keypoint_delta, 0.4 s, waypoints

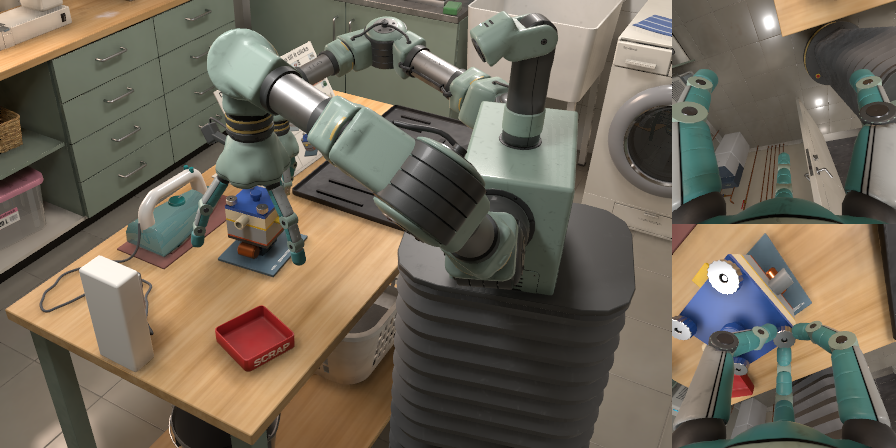R -132 901 1440, 0 100 0, 100 0 -7, 20, tips 0 -17 146, 16 9 146, -15 9 146. L -108 584 828, 0 100 0, 28 0 96, 142, tips 0 82 147, 71 -41 147, -71 -41 147. Base. Camera 1060, 0 57 82, 100 0 0

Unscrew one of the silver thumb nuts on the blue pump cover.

R500500500527500476472500525t500512495i486490493m514493493 L500500500500500500500500500 B500500500
